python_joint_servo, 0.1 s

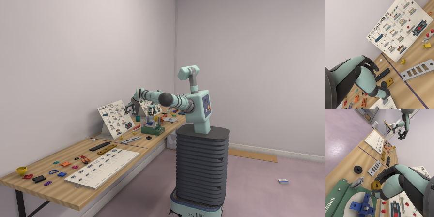R joints 79 33 -49 110 98 -90 40, 440 60 182, 0 1 -100, 30 95 1, 21, tips 12 21 105, 20 55 105, 5 55 105. L joints 134 112 -115 122 103 -69 57, 470 384 251, 0 0 -100, -100 0 0, 21, tips 14 -16 91, 14 -63 91, 6 -37 62. Torso joints 190. Base. Camera -419 1827 687, 38 -90 -22, -92 -39 1
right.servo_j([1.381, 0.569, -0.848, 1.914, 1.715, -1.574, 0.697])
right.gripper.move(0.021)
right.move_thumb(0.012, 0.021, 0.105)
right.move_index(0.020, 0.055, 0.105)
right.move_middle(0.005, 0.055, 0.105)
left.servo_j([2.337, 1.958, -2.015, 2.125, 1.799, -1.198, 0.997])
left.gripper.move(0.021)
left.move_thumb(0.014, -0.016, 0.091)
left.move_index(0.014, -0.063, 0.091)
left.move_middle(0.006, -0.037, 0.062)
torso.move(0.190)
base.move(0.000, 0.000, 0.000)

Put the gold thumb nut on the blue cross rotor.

right.servo_j([1.343, 0.590, -0.807, 1.839, 1.835, -1.574, 0.437])
right.gripper.move(0.006)
right.move_thumb(0.014, 0.029, 0.103)
right.move_index(0.019, 0.050, 0.105)
right.move_middle(0.005, 0.054, 0.104)
left.gripper.move(0.022)
left.move_thumb(0.014, -0.015, 0.090)
